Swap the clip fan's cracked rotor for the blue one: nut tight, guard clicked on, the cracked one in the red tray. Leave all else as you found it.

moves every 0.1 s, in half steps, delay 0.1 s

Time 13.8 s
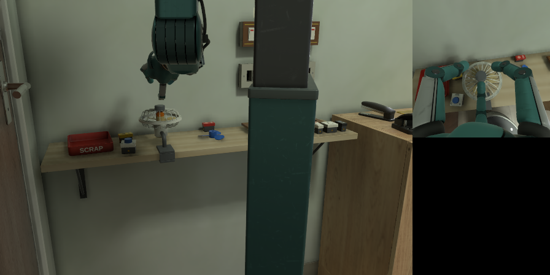C517 R463542535481558579587547486047t500467653i526515653m474515653e486505422

R500502500498500499500t500501500i502501500m498501500
R497506503486504498500
R494510509468508498500
R493512512454512496500
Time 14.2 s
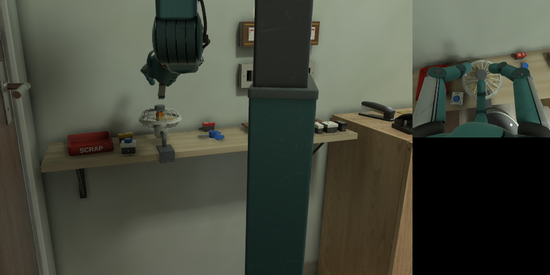C517 R463543536483564575587545481041t500470652i524514652m476514652e486505423

R493516517444514494500
R494520519438516494500
R494524519433518494500
R495524517433518494500
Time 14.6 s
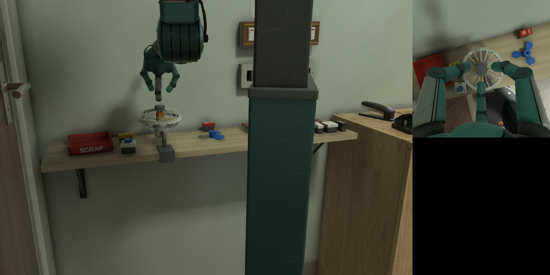C517 R461548538493589545586529457046t500469652i527515652m473515652e486505436

R496524516436516493500
R495524513448514494500
R496526509463510496500
R497530503481506499500
